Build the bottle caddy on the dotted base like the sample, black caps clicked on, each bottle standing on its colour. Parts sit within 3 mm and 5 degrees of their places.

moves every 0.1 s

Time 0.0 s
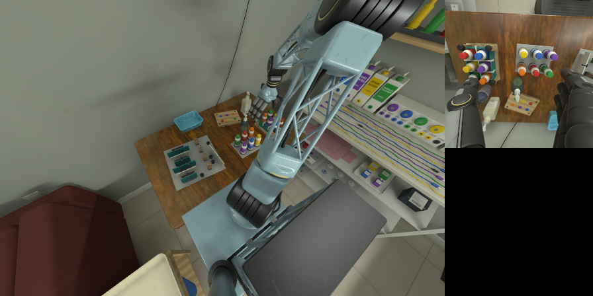C555 R565656432500600500418500443152t500408676i530590678m500590678r470590678e562516340

hold
Ri500503499r500503499
Ri500513494r500513494
Ri500520490r500520490
Ri500527483r500527483
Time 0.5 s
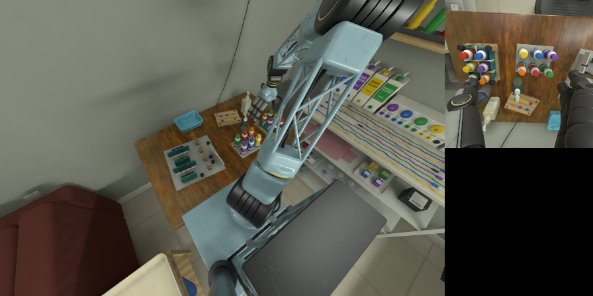C555 R565656432500600500418500443152t500408676i530606671m500590678r470606671e562516340

Ri500521485r500521485
Ri500513489r500513489
Ri500507494r500507494
hold
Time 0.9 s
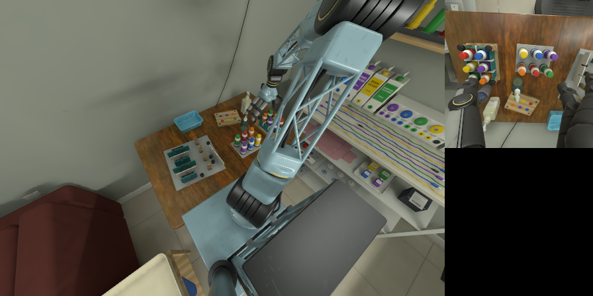C555 R565656432500600500418500443152t500407676i530625657m500590678r470625657e562516340

hold
R495498498t500504500m500497500
R488495495t500507500m500493500
R475496489501501501500t500510500m500490500
R463502483501502502500t500510499m500490499
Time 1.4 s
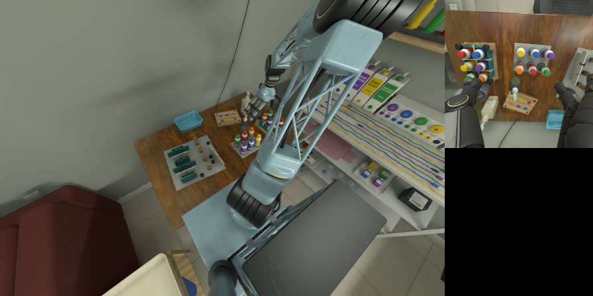C555 R561655430499600501417500444145t500415676i530625657m500582679r470625657e559514338

R454510478501502502500t500510499m500490499
R449515477501502502500t500508500m500490500
R448518477501502502500t500506500m500490500
R448520476501502502500t500506500m500490500
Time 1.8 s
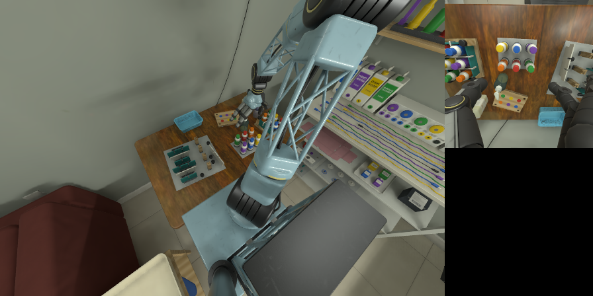C555 R541660421497600503416499446121t500425676i530625657m500569678r470625657e552511336

R449521477501502503500t500507500m500489500
R449521477502502503500t500508500m500489500
R449522477502502503500t500508500m500489500
R449523477501502502500t500508500m500489500
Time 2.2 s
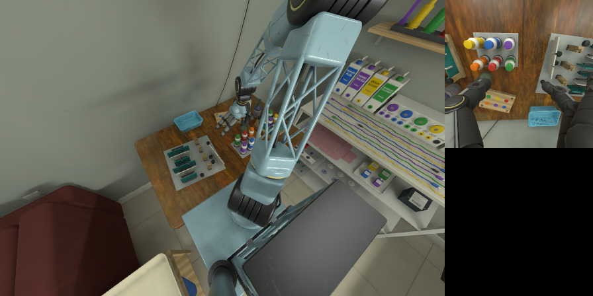C555 R520669412494600505414498449100t500433676i530625657m500556678r470625657e545510338

R450524477501502502500t500509499m500489500
R451525477501502502500t500509499m500488500
R451526477501502503500t500509500m500488500e481507518
R451526478501501503500t500509500m500488500e483510522
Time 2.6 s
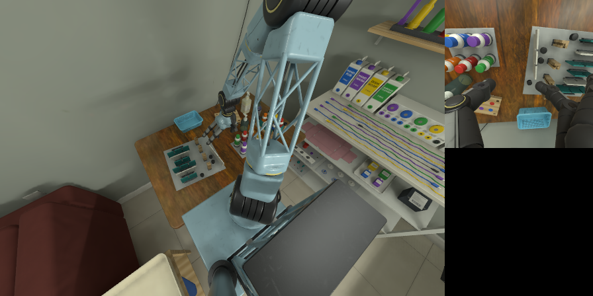C555 R501679403492599507412497452076t500442676i530625657m500542678r470625657e535512344

R454526480502501502500t500509500m500489500e483511523
R457525480502501502500t500510500m500490500e477511522
R460524482501502502500t500511500m500495500e472512521
R466522484501502502500t500512500m500496500e470511518
